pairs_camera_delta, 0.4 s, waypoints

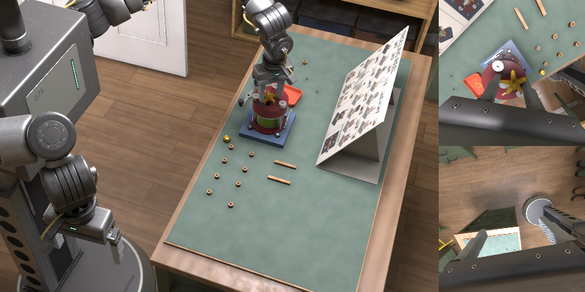R -247 194 1096, -2 66 75, -96 -22 17, 110. L 154 -154 1770, -2 65 76, -94 25 -23, 47. Base. Camera 1418, 2 -65 -76

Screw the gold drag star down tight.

R: position x=+0 y=+0 z=+0 rotation rx=+0.0 ry=-0.3 rz=-0.5 | L: position x=-1 y=+3 z=-3 rotation rx=-0.8 ry=+36.3 rz=+42.1 grip=-8 | base forward=+0 left=+0 turn_left=+0.0
